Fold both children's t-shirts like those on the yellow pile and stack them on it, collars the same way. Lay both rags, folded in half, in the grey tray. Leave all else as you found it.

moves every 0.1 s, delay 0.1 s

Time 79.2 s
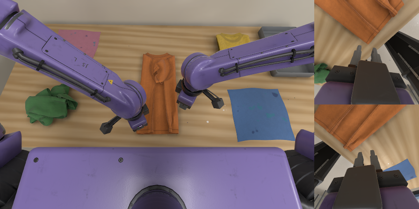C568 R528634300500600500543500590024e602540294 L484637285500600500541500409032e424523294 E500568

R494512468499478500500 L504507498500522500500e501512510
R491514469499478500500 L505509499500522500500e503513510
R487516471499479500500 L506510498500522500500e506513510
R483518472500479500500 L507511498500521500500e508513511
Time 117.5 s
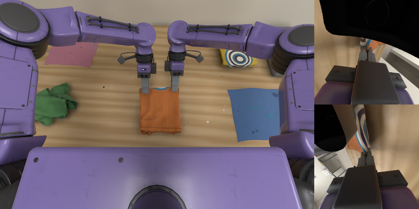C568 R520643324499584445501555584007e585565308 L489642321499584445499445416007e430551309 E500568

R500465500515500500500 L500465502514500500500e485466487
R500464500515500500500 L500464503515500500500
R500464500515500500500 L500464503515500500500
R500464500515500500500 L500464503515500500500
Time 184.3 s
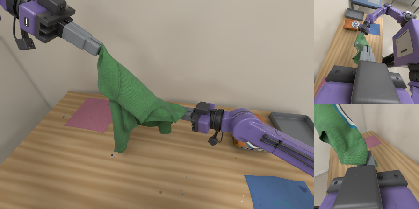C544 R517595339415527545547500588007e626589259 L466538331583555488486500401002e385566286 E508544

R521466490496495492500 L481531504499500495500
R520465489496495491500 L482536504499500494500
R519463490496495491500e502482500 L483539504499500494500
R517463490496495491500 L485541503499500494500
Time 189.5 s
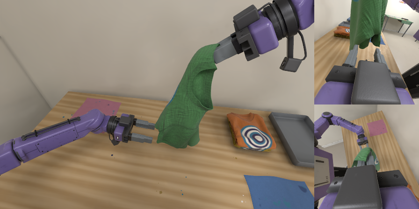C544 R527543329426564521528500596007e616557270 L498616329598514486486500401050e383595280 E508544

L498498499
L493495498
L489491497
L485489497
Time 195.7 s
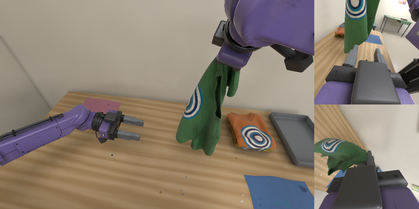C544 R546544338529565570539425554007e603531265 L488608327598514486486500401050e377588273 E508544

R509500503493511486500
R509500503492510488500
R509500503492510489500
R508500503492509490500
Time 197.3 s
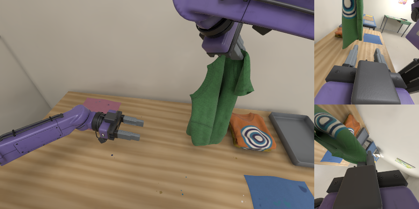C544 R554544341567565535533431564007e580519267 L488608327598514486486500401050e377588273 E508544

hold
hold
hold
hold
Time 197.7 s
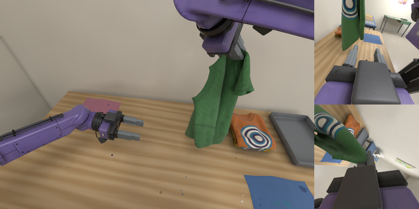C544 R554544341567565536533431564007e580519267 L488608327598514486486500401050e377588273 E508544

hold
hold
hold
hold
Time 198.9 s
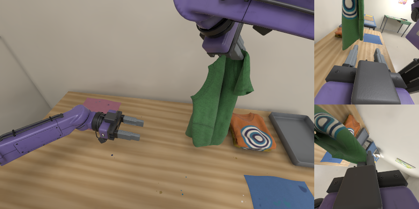C544 R554544341567565536533431564007e580519267 L488608327598514486486500401050e377588273 E508544

hold
hold
hold
hold
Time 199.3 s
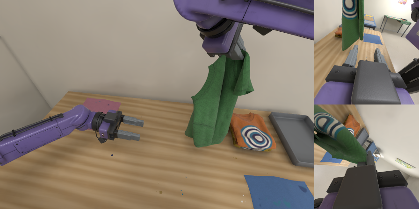C544 R554544341567565536533431564007e580519267 L488608327598514486486500401050e377588273 E508544

hold
hold
hold
hold
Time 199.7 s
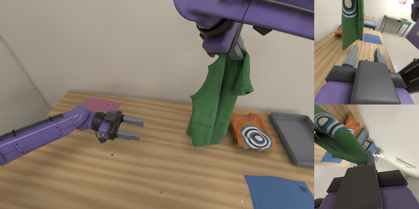C544 R554544341567565536533431564007e580519267 L488608327598514486486500401050e377588273 E508544

hold
hold
hold
hold
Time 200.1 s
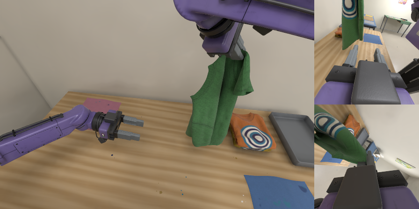C544 R554544341567565536533431564007e580519267 L488608327598514486486500401050e377588273 E508544

hold
hold
hold
hold
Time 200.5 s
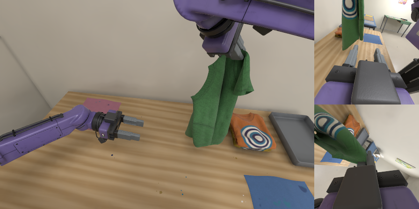C544 R554544341567565536533431564007e580519267 L488608327598514486486500401050e377588273 E508544

hold
L513496500500499500495
L525493500
L536490500500498500500
L539489501500498500500e514509520
L540488501500497500500e516509521
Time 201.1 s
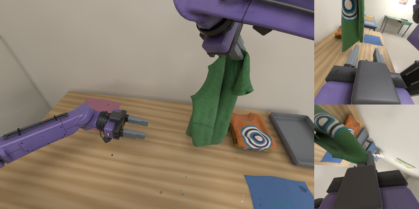C544 R554544341567565536533431564007e580519267 L495606327598514487487500401045e381590278 E508544

L540488500
L540488500500497500500
L540488500
L540488501500497500500
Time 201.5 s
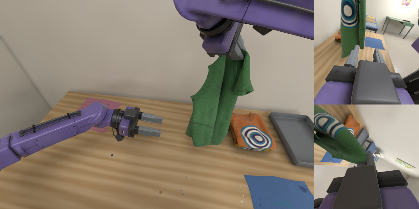C544 R554544341567565536533431564007e580519267 L508602327598514490490499401045e386592286 E508544

L539488501
L539489501501497500500
L537489501
L527492500
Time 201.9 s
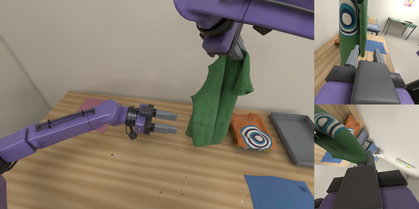C544 R554544341567565536533431564007e580519267 L521599328599514492492500400045e393591293 E508544

L515495499500499500500
hold
R499499499
L500500500
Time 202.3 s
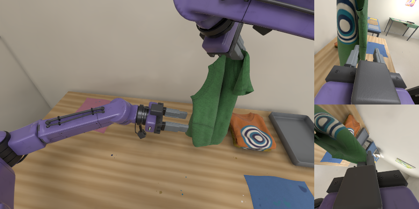C544 R554544341567565536533431564007e580519267 L526597328599514493493500400045e396590296 E508544

hold
hold
hold
hold
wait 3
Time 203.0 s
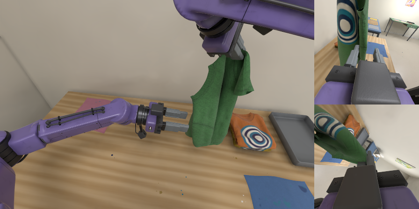C544 R554544341567565536533431564007e580519266 L526597328599514493493500400045e396590296 E508544

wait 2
L502500502
L505500504
L508501505
L510501505
L512501503
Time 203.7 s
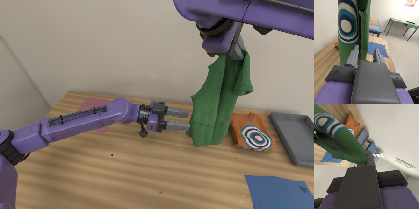C544 R554544341567565536533431564007e580519266 L528597329599514493493500400045e398590297 E508544

L513501502
L515501500
L518502499
L520502498
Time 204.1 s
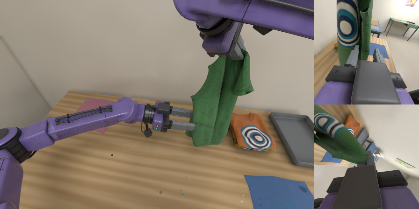C544 R554544341567565536533431564007e580519266 L533598330599514493493500400045e402591300 E508544

L521503497
L516502498
hold
hold
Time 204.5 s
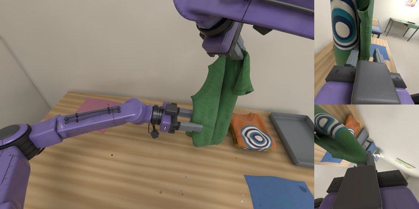C544 R554544341567565536533431564007e580519266 L538598329599514493493500400045e405590302 E508544

hold
hold
hold
hold
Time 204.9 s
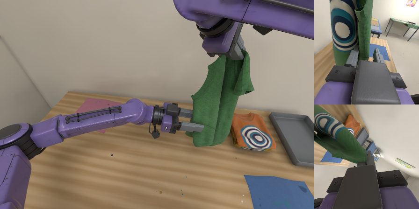C544 R554544341567565536533431564007e580519266 L539598329599514493493500400045e406590303 E508544

L500500500500500500460
L500500500500500500460
L500500500500500500467
hold
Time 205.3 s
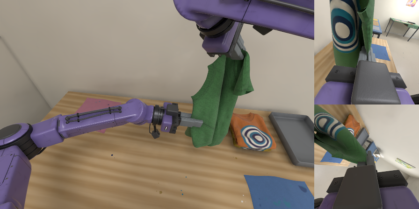C544 R554544341567565536533431564007e580519266 L538598329599514493493500400006e406590303 E508544

hold
hold
hold
hold
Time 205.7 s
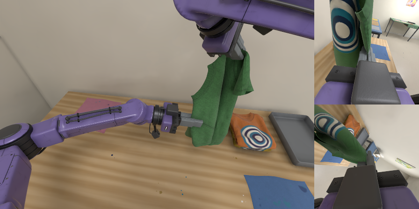C544 R554544341567565536533431564007e580519266 L539599329599514493493500400006e406590303 E508544

hold
hold
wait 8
R500502497500498501500 L491497500502499504500
R499504495499495502500 L482495501504498508500
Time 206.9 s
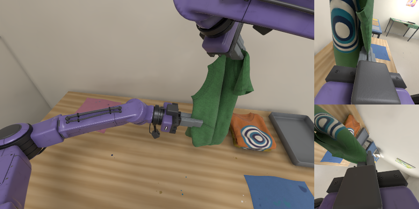C544 R554544341567565536533431564007e580519266 L538598329599515493493500400006e405590303 E508544

R499505492499494503500 L474492502506497511500e479466492
R498506491499493504500 L472491502506497512500
R498506491498493504500 L472490502507497512500
R498507491498493504500 L472489502507497513500
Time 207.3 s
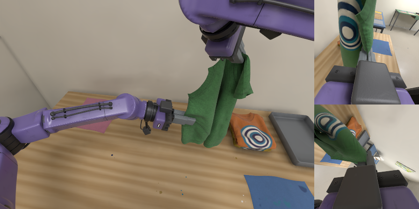C544 R554546338561568540531433567007e586520266 L530596330596527498496506400006e399579300 E508544

R498507492498493504500 L473489502507497513500
R498506491498493504500 L473488501506497513500
R498506491499493504500 L474488501506498513500
R497506491498493504500 L474487501506498513500
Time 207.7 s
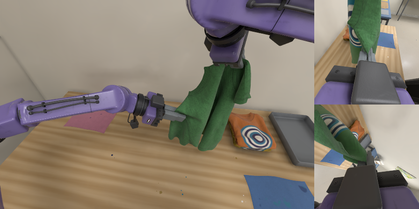C544 R553548335555572543528436571007e591522264 L521592330591540504498513401006e394568295 E508544

R497506491498493504500 L475487501507498513500
R497506491498493504500 L475487501507497513500
R497507491499493504500 L476486501507497513500
R497506491499493504500 L476486500507497513500
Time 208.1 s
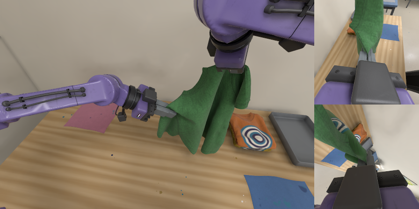C544 R552550333548575546525438574007e595524263 L513588331585552510499520402006e390560290 E508544

R497506491498493504500 L476485500506497512500
R497506491497493504500e513509500 L477485500506496512500e493488487
R496506491497494503500e512509501 L477484500506496512500
R495506491497494503500e510508501 L477484500507496512500
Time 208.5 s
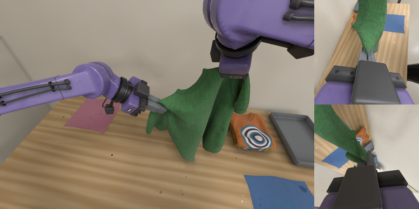C544 R551552330542578548522441577007e600527263 L505583331576562517499527404006e388556285 E508544

R494506491498494503500 L478482499507496512500
R494506491498494503500 L478481499507496512500
R493506491498494503500 L479480498506496512500
R493506491497494503500 L479480498506496513500
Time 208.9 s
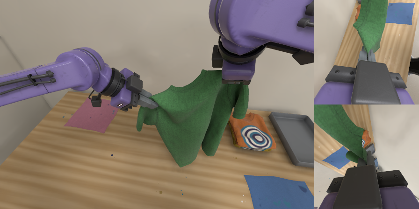C544 R549554327536580548518443580007e602529263 L498577330567570525499534406006e386552282 E508544

R493506491497494503500 L479480498506496513500
R492505491497494503500 L479480498506496512500
R491505491498494503500 L479479498507496512500
R491505491498494503500 L480478498507495512500
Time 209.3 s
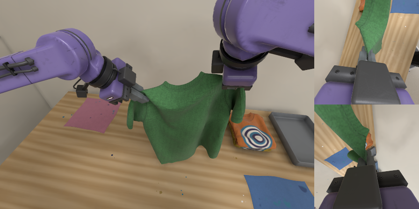C544 R546556324530582548515446583007e604530263 L491571330555577532499540408006e386548278 E508544

R491506491497493503500 L480477497507495512500
R491505491497493504500 L481476497506495512500
R490506491497494504500 L482476497506496512500
R490505492498494503500 L483477497506496512500
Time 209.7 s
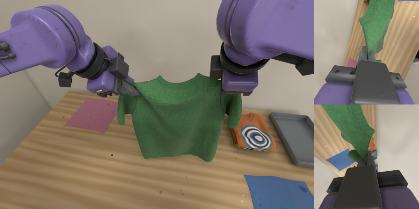C544 R543558321523585548511449585007e606531263 L485563329543581541498546411006e387543275 E508544

R492504494 L488483497
hold
L497496499501500502500
R500500500
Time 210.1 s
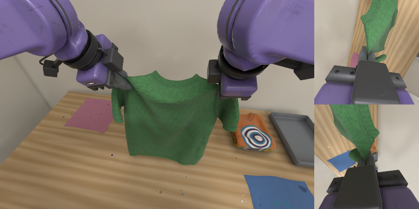C544 R541559320520586548508450586007e606532264 L482559328536582544496549413006e388540274 E508544

hold
L500500500
hold
hold
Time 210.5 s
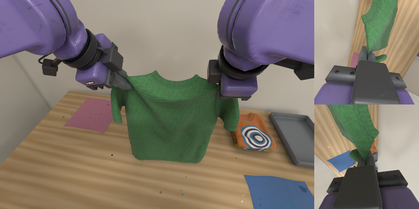C544 R542559320520586548508450586007e606532263 L482559328536582544496549413006e388540274 E508544

hold
hold
hold
hold
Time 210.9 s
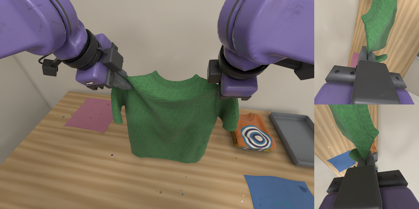C544 R542559320520586548508450586007e606532263 L482559328536582544496549413006e388540274 E508544

hold
hold
hold
hold
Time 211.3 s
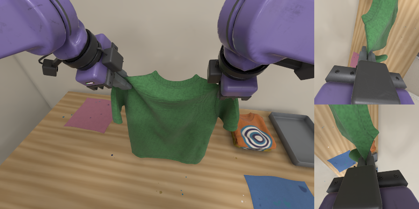C544 R542559320520586548508450586007e606532263 L482559328536582544496549413006e388540274 E508544

hold
hold
hold
hold
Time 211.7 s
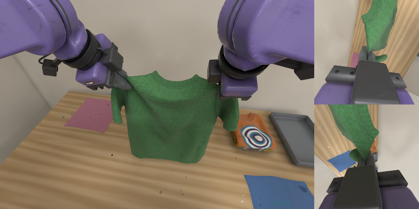C544 R542559320520586548508450586007e606532263 L482559328536582544496549413006e388540274 E508544

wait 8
R498501487496499503500 L497501488496500501500e498502499
R496502475492499505500 L493502475492501501500e495504496
R494502464488499507500 L490502465488502502500
R493502460487500508500e507497489 L489502461487502502500
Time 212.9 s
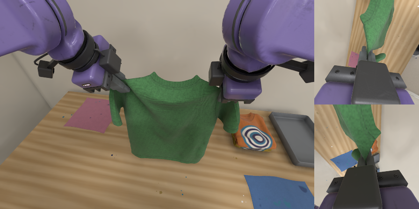C544 R541560315517588543509455589007e607532262 L480560324535584540495545411006e387540273 E508544

R493503460487500508500e507499489 L490503461486502503500
R493504461487500508500e508501490 L491504462486502503500
R494504463486499508500 L492505463486503503500
R495504463486499508500 L493505463486503502500
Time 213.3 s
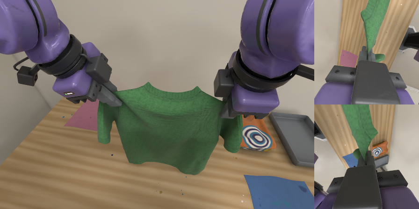C544 R539560303509595531512468594007e609531259 L477561312534590527492531405006e385541270 E508544

R495505463487499508500 L493505462487502502500
R494505462489500507500 L494505461488502502500e495505496
R494506460490500506500 L494506460489502502500e494508498
R494507459491500505500 L494507459490502502500e493509497
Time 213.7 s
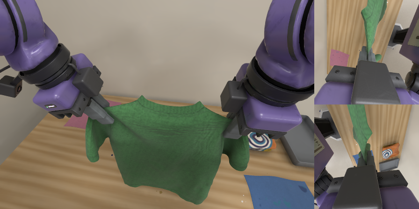C544 R537562291501598518514482597007e612532255 L475562299533594514489518402006e383541268 E508544

R494508458491499505500 L494508458490502502500e493507494
R494508459491499505500 L494508458490501501500e493509495
R494508460491499506500 L494508460490501501500e494510497
R495508463491500506500 L494509462490502501500e495510498
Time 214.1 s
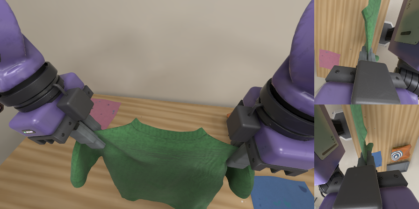C544 R535565278495600508514492599007e615532251 L473565286531595503488508401006e381544266 E508544

R496509467491500506500 L495509467490502502500e495508498
R496509472490500505500 L496510472491502502500
R497510478490499505500 L497510479491501502500
R498510485491499505500 L498510485491501501500
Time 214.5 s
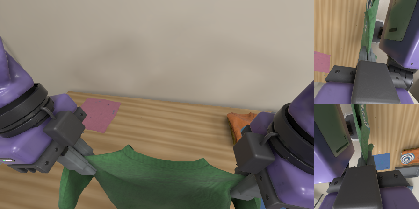C544 R534568266488599497514505599007e618535248 L472568275530595492486496401006e379548265 E508544

R499510493 L499510493493501501500
R500510501 L500510500
R501510508498500501500 L501509507
R502510512 L502510512
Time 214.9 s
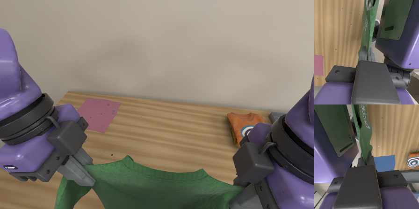C544 R533571265485599492513510599007e620538249 L472571274529595486485490402006e379549266 E508544

R503511516 L502511516
R503513519e502509510 L503513520
R504516524501500500500e502511512 L503516524
R504519528 L504519529501500500500
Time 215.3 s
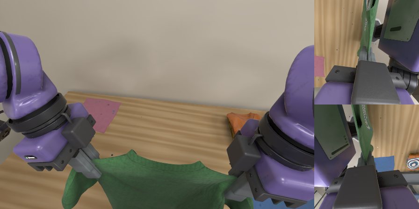C544 R534575271485598491513511599007e621540252 L473575280529595485485489402006e379550268 E508544

R505522533502500500500 L504523533
R505525536 L505525537502500500500
R506528538502501500500 L505528538
R506530538 L505530539502499500500
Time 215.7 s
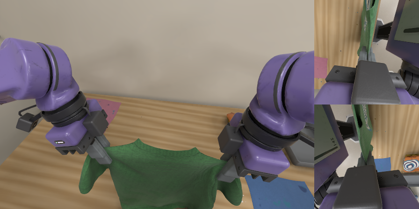C544 R536583282485599492513510599007e621545256 L474583291529595486485490402006e381551272 E508544

R506532538e500518516 L505532538502499501500
R506533538502500500500e499520517 L505533538
R506535539e498521518 L506534539502500501500
R506536539e498521517 L506536539502500501500
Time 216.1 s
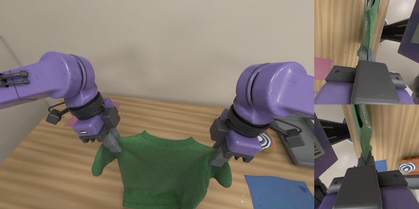C544 R538593294485599493513509599007e621550261 L476593303528595488485491401006e384552278 E508544

R506536539e497521517 L506537539502500501500
R506537539 L505537539502500502500
R506537539501500499500 L505537539
R506538539 L505538539501500502500
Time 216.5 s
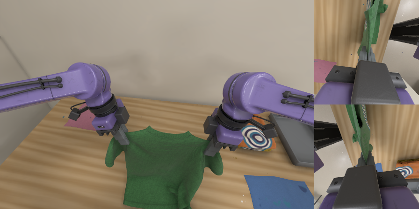C544 R539605307485599494513508599007e619557267 L477605315526596489485492401006e388554285 E508544

R506538539 L505539539
R506539539500500499500 L506539540500500501500
R506539539e489522519 L506539540500500501500
R506540539 L506539539500500502500
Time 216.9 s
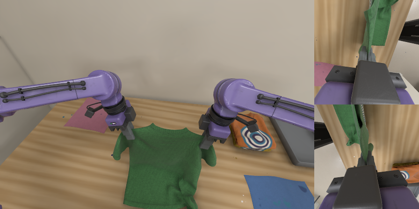C544 R541618319487599493513509599007e616563273 L479618328524596488485491401006e394557292 E508544

R505539539500500500500 L505539538
R505538538500500500500 L505539538e521517521
R505537537499500499500 L505538537500500501500e523519521
R505537536 L505537536499500502500e526518521
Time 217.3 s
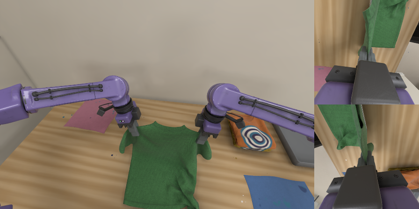C544 R543630331487599492513510599007e611569279 L480631340523597487485491402006e401561299 E508544

R505537536498500499500 L505536535e527518520
R505537535 L505536535499500502500e528520519
R505536534498500500500 L506536534499500502500
R504535533 L505535533499500502500
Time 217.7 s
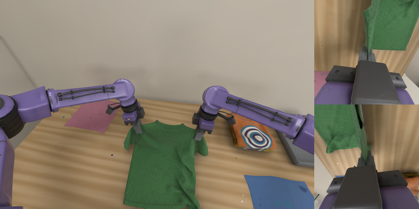C544 R544642343488599490513512598007e604576285 L482642351520597485485488402006e410567306 E508544

R504533532498500500500 L505534532499500502500
R504532530 L505532531498500501500
R504530529498500499500e470521513 L505530529498500501500
R504529527 L504529528499500502500
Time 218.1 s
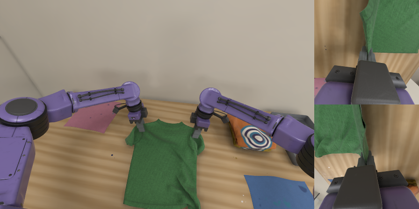C544 R546653352488598487513515598007e596582289 L483653361518597483485485402006e421574310 E508544

R503527526498500499500 L504527526499500502500
R503526524 L504526524499500502500
R503525524499500500500 L504524523499500502500
R502523521499500500500 L504522520499500502500
